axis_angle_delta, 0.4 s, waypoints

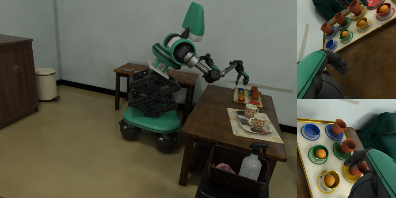R 755 -26 601, 0 0 -100, 97 26 0, 75, tips 15 2 125, 24 91 125, 7 92 125, -10 40 66, -21 39 59. L 573 148 589, 0 1 -100, -97 25 0, 52, tips 15 -13 125, 24 -80 125, 6 -80 125, -10 -40 66, -22 -39 60. Base. Camera -254 -1898 1183, 9 92 -38, 99 -7 8

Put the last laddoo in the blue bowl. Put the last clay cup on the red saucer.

right position: 0.0 -0.1 0.0; rotation: 0.92 -0.36 -0.13 0.1; thumb: 0.0 0.1 0.0; index: 0.0 0.0 0.0; middle: 0.0 0.0 0.0; ring: 0.0 -0.1 -0.1; little: 0.0 0.0 0.0
left position: 0.0 -0.1 0.0; rotation: 1.00 -0.05 0.03 0.1; gripper: 5.2; thumb: 0.0 0.0 0.0; index: 0.0 -0.1 0.0; middle: 0.0 0.0 0.0; little: 0.0 0.0 0.0
base: -4.9 -1.3 12.7
